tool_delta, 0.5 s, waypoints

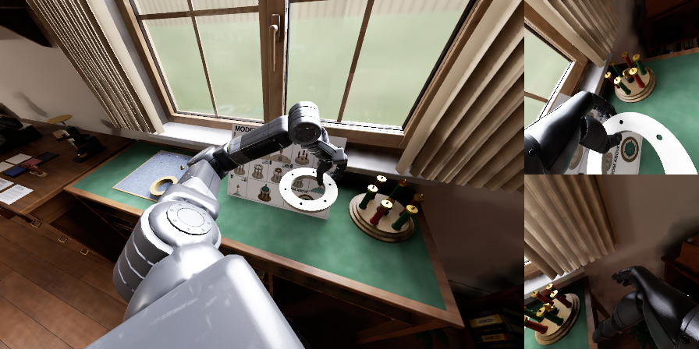R 605 384 115, -47 60 65, 83 4 56, 96, tips 15 -12 123, 21 106 124, 4 106 125, -13 107 122, -28 104 102. L 178 383 376, -4 100 -2, -93 -4 -36, 25, tips 15 -26 124, 24 -67 125, 6 -67 124, -10 -43 56, -22 -42 51. Base. Head 54 41. Camera 582, -3 68 73, 100 5 0

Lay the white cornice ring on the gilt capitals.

R499500499500500500500 L609327493497499539485t502476492i499510497m500509497r500501500l500500500
